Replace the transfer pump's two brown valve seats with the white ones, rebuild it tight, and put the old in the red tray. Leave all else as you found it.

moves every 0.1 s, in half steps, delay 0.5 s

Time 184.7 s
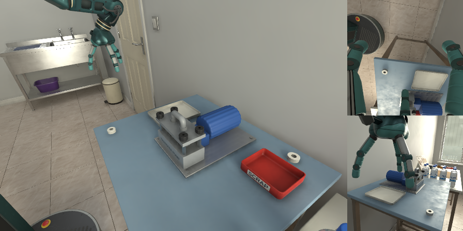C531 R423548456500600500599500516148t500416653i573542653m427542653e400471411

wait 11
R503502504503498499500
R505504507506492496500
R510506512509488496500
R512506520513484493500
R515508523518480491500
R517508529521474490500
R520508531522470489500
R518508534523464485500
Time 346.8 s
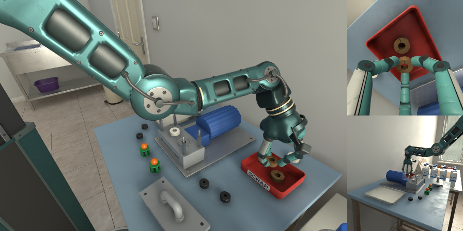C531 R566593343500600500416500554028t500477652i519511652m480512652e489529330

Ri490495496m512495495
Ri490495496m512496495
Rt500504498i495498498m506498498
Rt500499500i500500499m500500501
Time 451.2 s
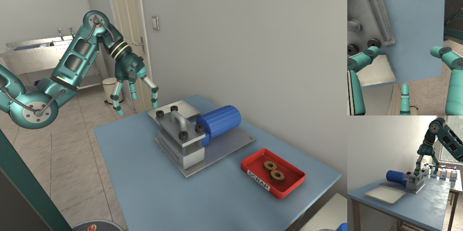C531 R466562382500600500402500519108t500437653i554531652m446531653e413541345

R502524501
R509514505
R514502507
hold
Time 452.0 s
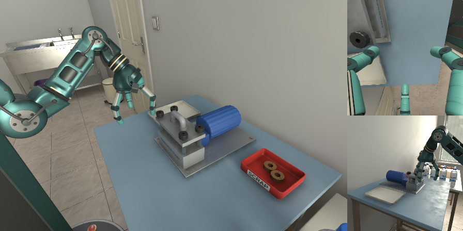C531 R463570383500600500400500507108t500437653i554531652m446531653e408543340

hold
R518500505
R538500506
R542500497
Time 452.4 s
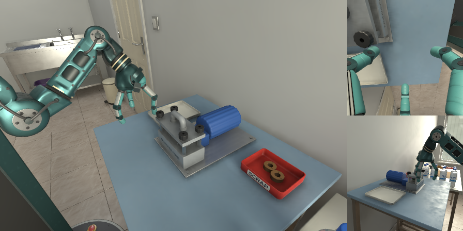C531 R464570384500600500400500508108t500437653i554531652m446531653e409543340

R537500481500500500500
R524500465t500495499
R506500454t500494499
R483500455
R465498468
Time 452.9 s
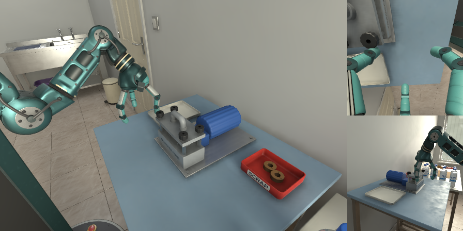C531 R468570385500600500400500507105t500441653i554531652m446531653e411542342

R455500495t500506501
R459500519t500507501
R476500537t500509501
R497500550t500507500
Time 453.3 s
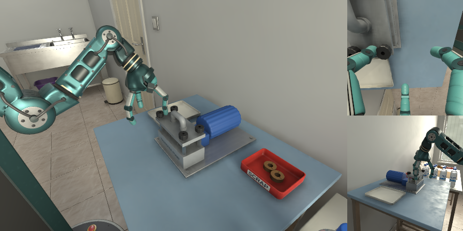C531 R473570380500600500400500506110t500433652i554531652m446531653e413542340

R518502543t500502500
R533502524
R537500499t500498500
R532498478t500497500
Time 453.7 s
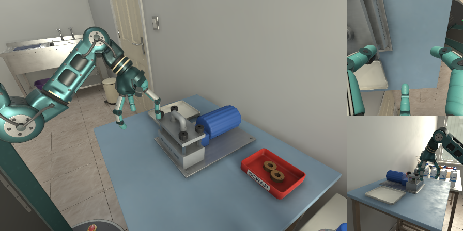C531 R466570376500600500400500509110t500434652i554531652m446531653e408544337

R518498464t500496500
R503500454t500495500
R482500457
R464500470
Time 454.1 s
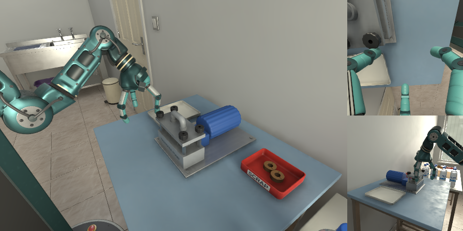C531 R469570385500600500400500507105t500441652i554531652m446531653e412542342

R455500495t500506501
R459500519t500508501
R474500538t500509501
R494500551t500507500
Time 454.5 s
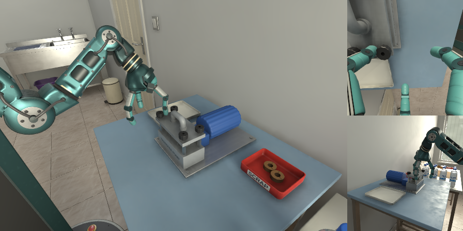C531 R473570380500600500400500506110t500433652i554531652m446531653e413542340

R517502545
R533502524
R538500497t500498500
R532498478t500497500
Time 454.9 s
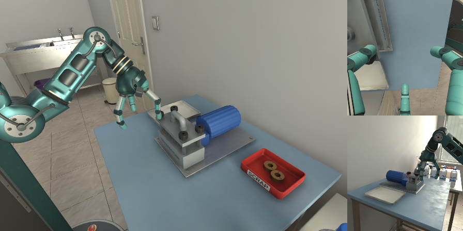C531 R466570376500600500400500509110t500434652i554531652m446531653e408544337

R516498465t500496500
R500500455t500495500
R482500457
R464500470t500504500
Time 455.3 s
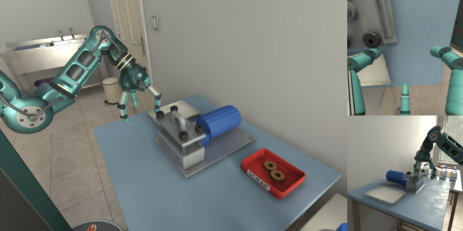C531 R469570385500600500400500507105t500441653i554531652m446531653e412542342

R455500495t500507500
R458500517t500509501
R474500538t500511501
R494500551t500508501
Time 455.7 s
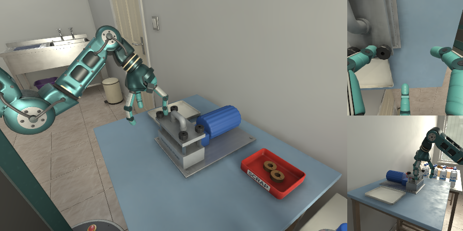C531 R473570380500600500400500506111t500433652i554531652m446531653e413542340

R517502545
R531502523t500498500
R536498496t500496500
R532498476
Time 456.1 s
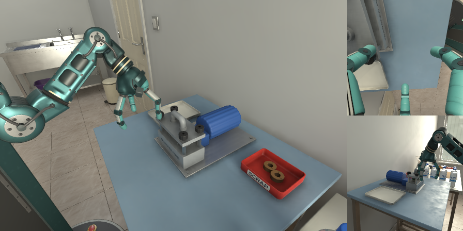C531 R466570376500600500400500509110t500434652i554531652m446531653e408544337

R518498464
R501500453t500496499
R481500459
R464500473t500504500
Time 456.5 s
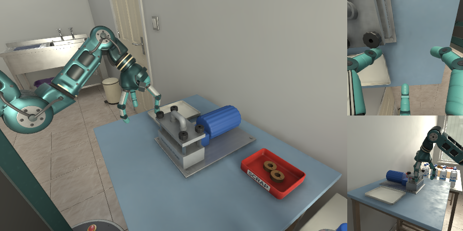C531 R468570385500600500400500507105t500442653i554531652m446531653e411542342

R457500496t500507501
R457500518t500509501
R470500541t500511501
R486500554t500508500
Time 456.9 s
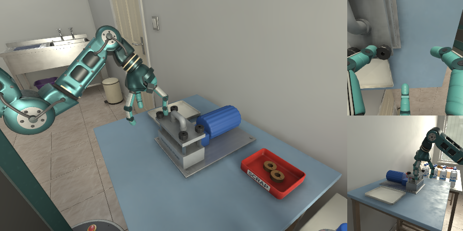C531 R473570380500600500400500506111t500433652i554531652m446531653e413542340

R496502538
Rt500498500
R500500496t500496500
hold
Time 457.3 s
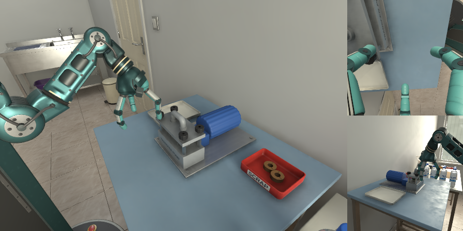C531 R466570376500600500400500509110t500434652i554531652m446531653e408544337

hold
hold
R520500508
R538500508
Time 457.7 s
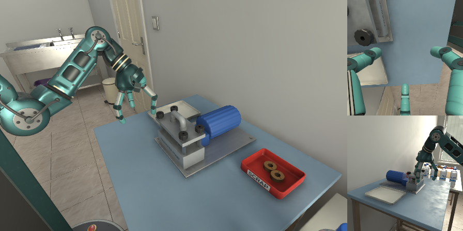C531 R464570384500600500400500507105t500441652i554531652m446531653e409543340

R542500497
R535500480
R520500465t500496500
R504500457t500496500
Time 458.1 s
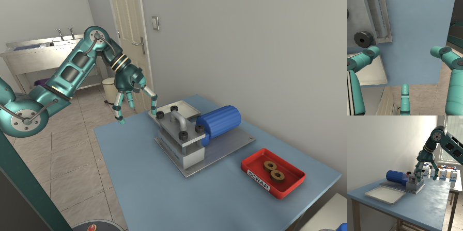C531 R464570383500600500400500507107t500438652i554531652m446531653e409543340

R494500468
Rt500504501
Rt500505501
R496500500t500506501
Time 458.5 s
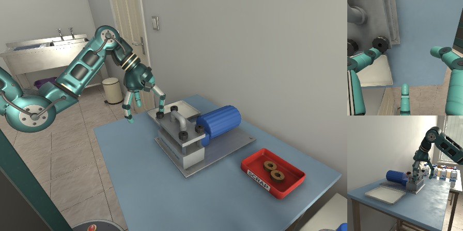C531 R472570384500600501400500506106t500440652i554531652m446531653e413542342

Rt500507500
Rt500508500
R491500495t500508500
R485500494t500508500
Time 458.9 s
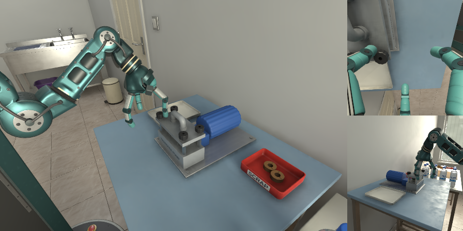C531 R473570378500600500400500507111t500433652i554531652m446531653e412543339

R483500494t500509500
R484500496
R482500500t500510501
R480500503t500510501
